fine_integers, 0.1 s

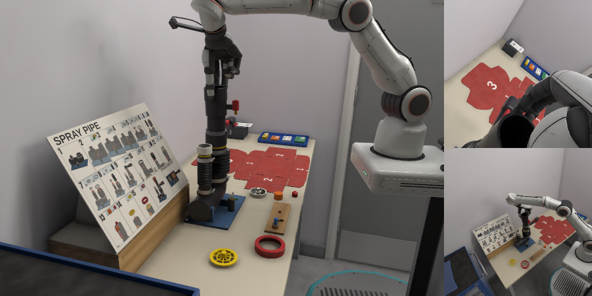R 681 70 402, 0 1 -100, -15 -99 -1, 67, tips 24 22 177, 34 111 178, 9 110 177, -14 61 79, -31 59 72. Base. Camera 526 1194 586, 11 -94 -32, -99 -12 1
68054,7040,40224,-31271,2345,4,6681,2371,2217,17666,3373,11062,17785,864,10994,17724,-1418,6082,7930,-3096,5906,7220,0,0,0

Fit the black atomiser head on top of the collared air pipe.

68041,7078,39134,-31247,2339,50,5238,2539,6757,16529,3162,8720,17376,825,8941,17223,-1438,6118,7867,-3022,5862,7283,-3,-15,0
